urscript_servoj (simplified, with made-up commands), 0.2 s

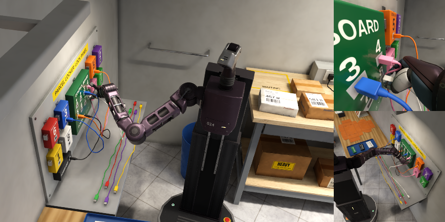R joints 57 31 88 107 -65 -63 53, 57 -679 1095, 9 -65 -76, -99 -15 1, 3, tips 9 30 103, 14 54 106, 5 37 57, -8 36 50, -17 34 46. Torso joints 742. Base. Camera 1429 54 2152, -79 -18 -59, -28 96 8
servoj([0.9865, 0.5421, 1.5356, 1.8701, -1.1376, -1.0920, 0.9252])
rq_move(246)
set_thumb([0.009, 0.030, 0.103])
set_index([0.014, 0.054, 0.106])
set_middle([0.005, 0.037, 0.057])
set_ring([-0.008, 0.036, 0.050])
set_little([-0.017, 0.034, 0.046])
set_torso([0.742])
set_base([0.000, 0.000, 0.0000])

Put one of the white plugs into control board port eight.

servoj([0.9742, 0.5143, 1.5566, 1.9412, -1.0747, -1.0918, 0.8667])
rq_move(211)
set_thumb([0.013, 0.021, 0.105])
set_index([0.013, 0.057, 0.105])
set_middle([0.005, 0.037, 0.062])
set_ring([-0.008, 0.035, 0.052])
set_little([-0.017, 0.033, 0.049])
